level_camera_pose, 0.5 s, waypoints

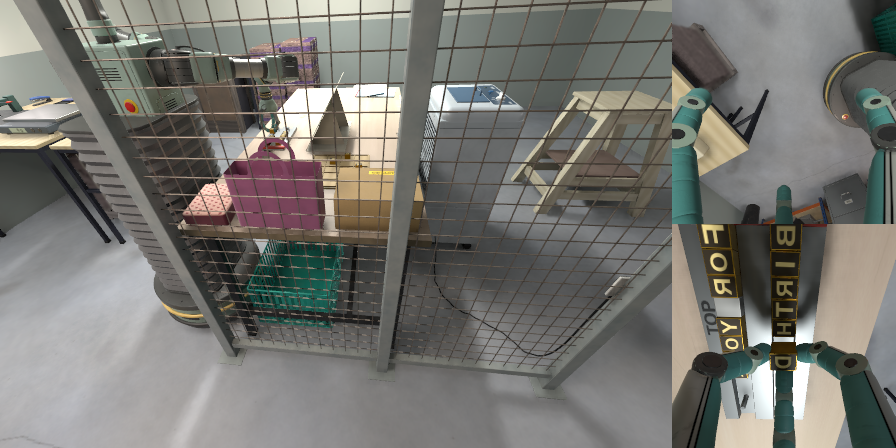R -358 519 1453, 0 100 0, -81 0 58, 19, tips 0 -21 146, 17 10 147, -9 6 143. L -1071 310 1574, 0 100 0, 99 0 -17, 142, tips 0 82 147, 71 -41 147, -71 -41 147. Base. Camera 579, -3 63 78, 100 5 0
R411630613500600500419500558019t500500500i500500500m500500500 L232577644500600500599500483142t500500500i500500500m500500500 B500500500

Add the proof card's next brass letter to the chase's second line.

R411636614500600500418500557004t500517492i484480488m504496497
